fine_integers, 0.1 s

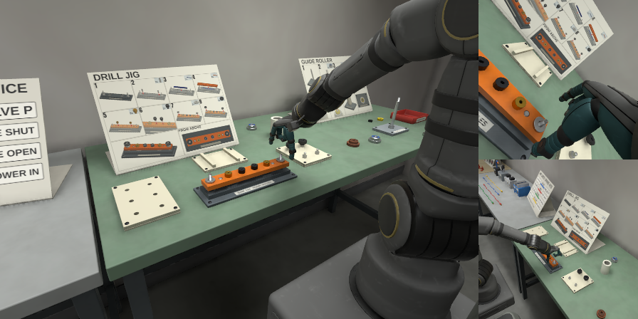R 450 -66 81, 12 -5 -99, 99 0 12, 54, tips 13 -5 104, 13 86 105, 6 37 61. Base. Camera -49 383 369, 76 -48 -44, -53 -85 0
45028,-6571,8080,21428,21295,707,5384,1314,-531,10386,1254,8559,10489,563,3668,6132,0,0,0

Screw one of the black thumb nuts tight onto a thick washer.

45018,-6591,8100,21434,21302,704,6038,1282,-1046,10308,1260,8904,10379,564,3679,6153,3,-6,0
